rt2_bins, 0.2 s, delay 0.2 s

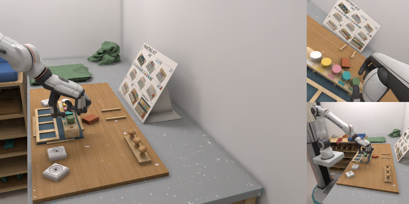R 581 53 883, 3 1 -100, 97 22 3, 23, tips 24 36 155, 24 98 156, 9 62 104, -14 57 89, -30 56 81. Base. Camera 733 -1030 1416, 14 91 -40, 99 -14 4

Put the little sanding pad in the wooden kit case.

0 135 138 132 128 128 128 212 128 128 128 128 128 128 128 128 128 128 128 129 128 128 129 128 128 128
